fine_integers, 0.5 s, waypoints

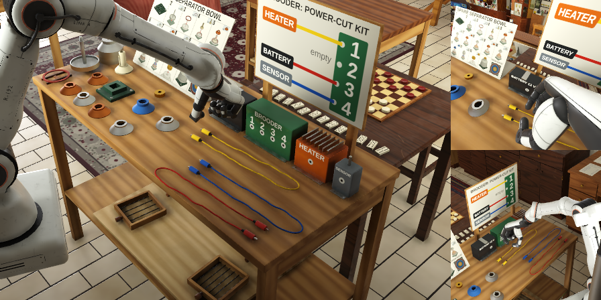R 627 219 116, -24 27 -93, 88 46 -9, 10, tips 24 44 155, 25 90 157, 9 61 105, -14 57 94, -30 55 85. Base. Camera 235 -1037 951, 27 76 -59, 94 -34 0
62694,21916,11583,-14580,-23677,-1547,1042,2439,4386,15471,2459,8968,15678,879,6148,10545,-1436,5690,9405,-2993,5518,8486,0,0,0

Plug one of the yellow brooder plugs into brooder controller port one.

65312,27932,3227,-14057,-23864,-3128,1068,2436,4381,15419,2420,8955,15672,854,6168,10549,-1449,5694,9428,-2987,5524,8453,8,2,-1
